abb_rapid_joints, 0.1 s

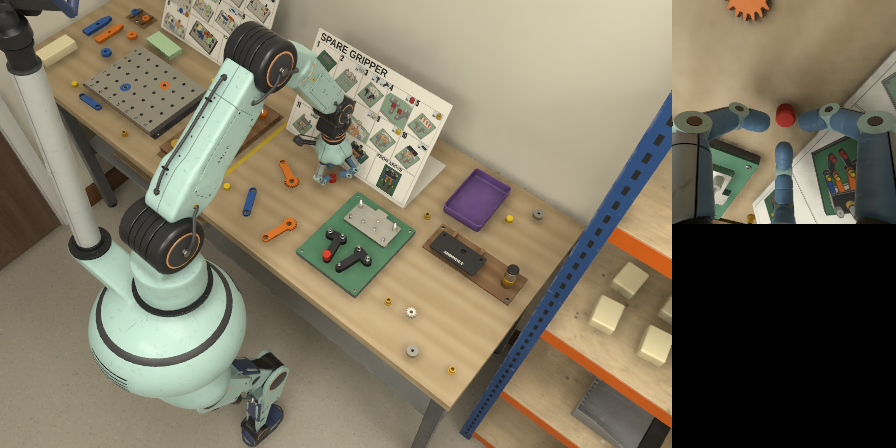R joints 0 40 104 0 30 1, 477 -5 23, -1 0 -100, 100 -1 -1, 30, tips 0 -23 132, 20 12 133, -20 11 132. Torso joints 287. Base. Camera -305 -655 1322, 43 35 -83, 64 -77 0
MoveAbsJ [0.4,39.8,103.7,-0.3,29.8,0.6], vmax, fine, tool0;
g_MoveTo 30.2;
Set_thumb [0.0,-23.1,132.4];
Set_index [20.1,11.9,132.7];
Set_middle [-19.8,11.4,132.4];
Set_torso [286.5];
Set_base [0.0,0.0,0.0];

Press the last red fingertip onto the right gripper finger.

MoveAbsJ [0.5,41.5,103.7,0.4,27.7,0.0], vmax, fine, tool0;
g_MoveTo 30.3;
Set_thumb [0.0,-23.0,132.4];
Set_index [19.6,11.2,132.0];
Set_middle [-19.4,11.3,132.4];
Set_base [0.0,-0.2,0.0];
